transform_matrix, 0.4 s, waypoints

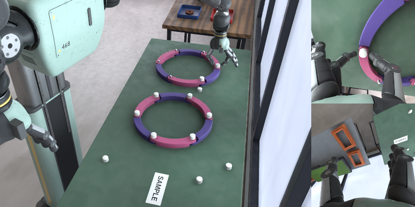R 399 -466 440, 0 0 -100, 0 100 0, 126, tips 0 -75 145, 23 74 147, 0 74 147, -23 74 147. L 368 698 52, 5 1 -100, -92 -39 -5, 30, tips 0 24 144, 23 -92 138, 0 -23 146, -23 -91 138. Base. Camera 849 -692 934, -41 67 -62, 85 52 1
right matrix: -1.000 0.000 -0.002 0.399 0.000 1.000 0.000 -0.466 0.002 0.000 -1.000 0.440; gripper: 0.126; thumb: 0.000 -0.075 0.145; index: 0.023 0.074 0.147; middle: 0.000 0.074 0.147; ring: -0.023 0.074 0.147
left matrix: 0.391 -0.919 0.047 0.368 -0.920 -0.391 0.015 0.698 0.005 -0.049 -0.999 0.052; gripper: 0.030; thumb: 0.000 0.024 0.144; index: 0.023 -0.092 0.138; middle: 0.000 -0.023 0.146; ring: -0.023 -0.091 0.138
base: 0.000 0.000 0.000

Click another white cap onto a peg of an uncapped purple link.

right matrix: -1.000 0.000 -0.002 0.398 0.000 1.000 0.001 -0.466 0.002 0.001 -1.000 0.440
left matrix: 0.428 -0.902 0.054 0.368 -0.904 -0.428 0.020 0.642 0.005 -0.057 -0.998 0.085; gripper: 0.045; thumb: 0.000 0.032 0.144; index: 0.023 -0.102 0.130; middle: 0.000 -0.031 0.146; ring: -0.023 -0.102 0.129
